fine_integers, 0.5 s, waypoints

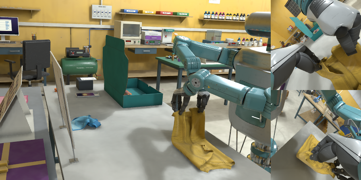R 407 -30 157, 0 0 -100, 9 100 0, 2, tips 14 33 126, 21 49 125, 4 52 126. L 521 -39 158, 2 -14 -99, -16 98 -14, 2, tips 15 -33 125, 22 -48 125, 4 -51 126. Base. Camera 1131 968 568, -35 -90 -27, -94 35 5
40720,-3030,15682,1481,31363,44,245,1427,3300,12567,2051,4908,12520,387,5181,12628,52117,-3853,15818,-2474,31129,-2213,202,1480,-3253,12522,2218,-4780,12480,424,-5128,12579,0,0,0

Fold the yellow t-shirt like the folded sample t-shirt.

40702,1190,17017,1485,31354,73,0,1654,5206,11975,2036,3900,12154,441,4520,12313,52110,412,17081,-2403,31088,-2773,0,1670,-5148,11925,2019,-3875,12103,455,-4615,12326,-3,-15,-1
